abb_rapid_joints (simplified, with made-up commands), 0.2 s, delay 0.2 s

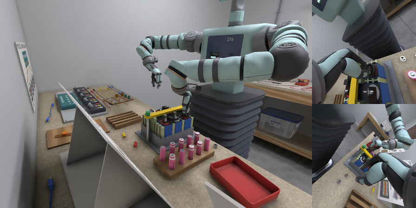R joints 55 78 -61 123 124 -61 -26, 350 -186 187, 0 0 -100, 0 100 0, 14, tips 12 21 104, 13 58 105, 5 37 63. L joints 70 37 -74 90 143 -97 -61, 364 53 126, 0 0 -100, 88 47 0, 1, tips 12 -30 104, 13 -50 105, 6 -36 59. Torso joints 352. Base. Camera 822 482 378, -54 -77 -34, -82 57 2
T_ROB_R: MoveAbsJ [55.4,78.5,-60.6,123.3,123.9,-60.8,-26.2], v10, fine, tool0;
T_ROB_R: g_MoveTo 14.2;
T_ROB_R: Set_thumb [12.1,20.8,104.2];
T_ROB_R: Set_index [13.1,58.3,105.0];
T_ROB_R: Set_middle [5.4,36.8,62.6];
T_ROB_L: MoveAbsJ [70.1,37.1,-73.9,90.3,143.1,-96.9,-61.4], v10, fine, tool0;
T_ROB_L: g_MoveTo 0.9;
T_ROB_L: Set_thumb [12.2,-29.6,104.0];
T_ROB_L: Set_index [13.3,-50.0,104.8];
T_ROB_L: Set_middle [5.6,-36.3,59.1];
Set_torso [351.9];
Set_base [0.0,0.0,0.0];

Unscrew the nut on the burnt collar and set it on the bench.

T_ROB_R: MoveAbsJ [55.3,78.5,-60.6,123.3,124.0,-60.8,-26.3], v10, fine, tool0;
T_ROB_R: g_MoveTo 14.3;
T_ROB_R: Set_thumb [12.3,21.1,104.2];
T_ROB_R: Set_index [13.0,58.2,105.0];
T_ROB_R: Set_middle [5.3,36.0,62.2];
T_ROB_L: MoveAbsJ [64.8,47.0,-71.7,103.8,123.8,-70.3,-37.5], v300, fine, tool0;
T_ROB_L: g_MoveTo 0.2;
T_ROB_L: Set_thumb [14.1,-45.4,98.1];
T_ROB_L: Set_index [15.4,-35.9,99.7];
T_ROB_L: Set_middle [5.6,-36.4,56.4];
Set_base [0.0,-0.1,0.0];
